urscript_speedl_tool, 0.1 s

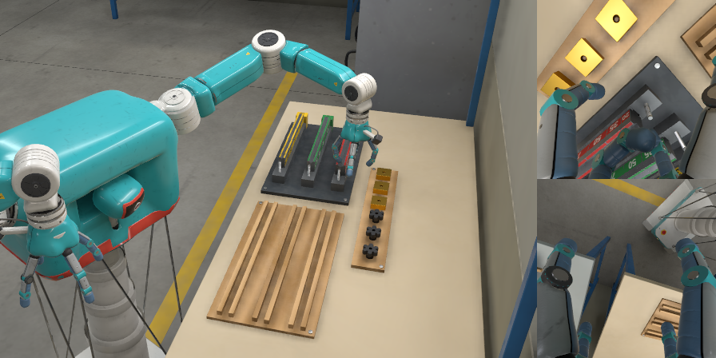R -354 726 769, 0 100 0, 64 1 77, 126, tips 0 -73 123, 72 0 123, 0 72 123, -72 0 123. L 233 908 1421, 1 100 -3, -25 -3 -97, 72, tips 0 102 102, 39 0 123, 0 17 79, -40 0 124. Base. Camera 1871, 0 56 83, 100 0 0

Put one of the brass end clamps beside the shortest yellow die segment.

speedl(in_tool([0.000, 0.000, 0.000, 0.00, 0.00, 0.00]), a=5) # right
rq_move(0) # right
set_thumb([0.000, 0.000, 0.000]) # right
set_index([0.000, 0.000, 0.000]) # right
set_middle([0.000, 0.000, 0.000]) # right
set_ring([0.000, 0.000, 0.000]) # right
speedl(in_tool([0.161, 0.123, 0.008, -0.05, -0.03, -0.01]), a=5) # left
rq_move(110) # left
set_thumb([0.000, 0.000, 0.000]) # left
set_index([0.000, 0.000, 0.000]) # left
set_middle([0.000, 0.000, 0.000]) # left
set_ring([0.000, 0.000, 0.000]) # left
set_base([0.000, 0.000, 0.00])
